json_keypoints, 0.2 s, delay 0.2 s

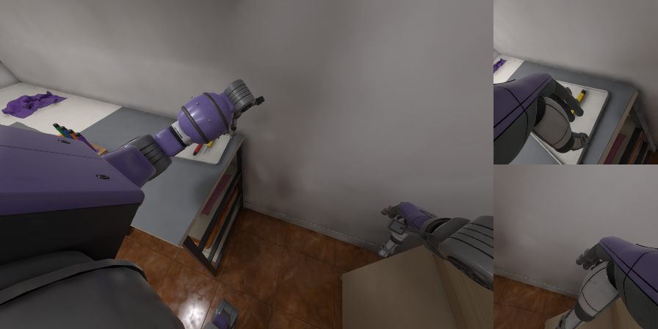R 457 -158 915, 0 0 -100, 100 0 0, 96, tips 15 -12 123, 21 106 124, 4 106 125, -13 107 122. L 540 404 913, 0 0 -100, -29 -96 0, 26, tips 15 -26 125, 24 -68 126, 6 -68 125, -10 -40 66. Base. Head 34 49. Camera 144 44 1328, 54 37 -75, 57 -82 0
{"right": {"points": [457.2, -158.3, 1034.8, 399.2, -158.3, 914.8, 515.2, -158.2, 914.8], "thumb": [14.9, -12.0, 123.1], "index": [21.1, 105.7, 124.2], "middle": [3.9, 106.3, 125.3], "ring": [-12.6, 106.7, 121.6]}, "left": {"points": [540.5, 404.5, 1033.4, 533.4, 381.9, 913.5, 546.9, 426.1, 913.3], "thumb": [15.3, -26.3, 124.6], "index": [23.9, -67.6, 125.6], "middle": [5.9, -67.5, 125.3], "ring": [-9.8, -40.3, 66.0]}, "base": [0.0, 0.0, 0.000], "head": [0.601, 0.850]}

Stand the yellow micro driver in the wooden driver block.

{"right": {"points": [457.3, -158.1, 1035.1, 399.3, -158.1, 915.1, 515.3, -158.1, 915.1]}, "left": {"points": [538.9, 453.4, 1022.4, 537.8, 430.5, 902.4, 539.2, 476.7, 902.5], "thumb": [14.7, -25.7, 124.6], "index": [24.3, -68.0, 125.7], "middle": [5.9, -67.9, 125.4], "ring": [-9.8, -40.3, 66.1]}, "base": [-0.1, 0.0, 0.000], "head": [0.599, 0.850]}
